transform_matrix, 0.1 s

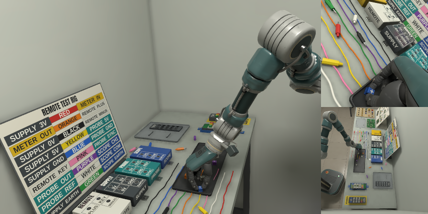R 424 -390 22, -1 0 -100, 69 -72 0, 1, tips 15 34 124, 16 56 126, 6 43 73, -10 40 65, -21 39 58. Base. Camera 1039 26 561, -70 -64 -32, -64 76 -10
matrix: 0.724 0.690 -0.007 0.424 0.690 -0.724 -0.004 -0.390 -0.008 -0.003 -1.000 0.022; gripper: 0.001; thumb: 0.015 0.034 0.124; index: 0.016 0.056 0.126; middle: 0.006 0.043 0.073; ring: -0.010 0.040 0.065; little: -0.021 0.039 0.058
base: 0.000 0.000 0.000

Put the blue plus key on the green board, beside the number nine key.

matrix: 0.724 0.690 -0.007 0.424 0.690 -0.724 -0.003 -0.390 -0.008 -0.003 -1.000 0.030; gripper: 0.000; thumb: 0.016 0.049 0.119; index: 0.018 0.043 0.121; middle: 0.006 0.043 0.070; ring: -0.010 0.040 0.062; little: -0.020 0.039 0.055
